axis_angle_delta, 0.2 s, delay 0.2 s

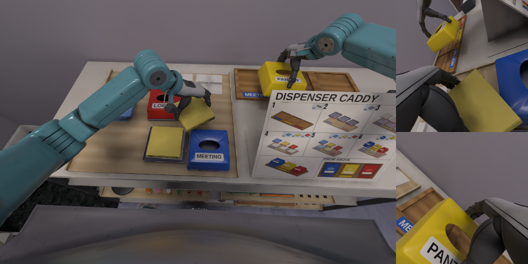R 634 -300 153, -1 0 -100, 100 0 -1, 96, tips 16 -24 116, 21 113 120, 4 114 121. L 476 32 115, -2 3 -100, -56 83 4, 96, tips 15 19 118, 21 -108 123, 4 -106 125. Base. Camera 123 3 565, 51 2 -86, 4 -100 0

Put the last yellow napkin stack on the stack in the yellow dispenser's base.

right position: 0.0 0.0 0.0; thumb: -0.1 0.1 0.0; index: -0.1 -0.8 0.3; middle: 0.0 -0.2 0.1
left position: -2.6 3.0 0.0; rotation: -0.01 0.00 1.00 16.8; thumb: 0.0 -0.3 0.1; index: 0.0 0.3 0.1; middle: 0.0 0.3 0.0
base: 0.0 0.0 0.0
